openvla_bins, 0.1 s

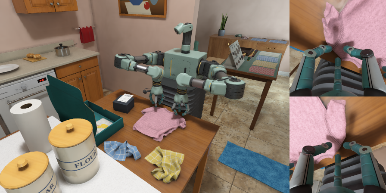R 84 51 1231, 1 87 50, 14 -49 86, 35, tips 0 -26 147, 22 13 146, -22 13 146. L 233 107 1131, 2 87 49, -93 20 -32, 36, tips 0 26 146, 22 -13 147, -22 -13 147. Base. Camera 710, -1 -87 -50

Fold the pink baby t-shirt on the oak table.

128 132 130 128 128 128 64 128 128 128 128 128 128 128 128 128 128 132 130 128 128 128 65 128 128 128 128 128 128 128 128 128 128 128 128
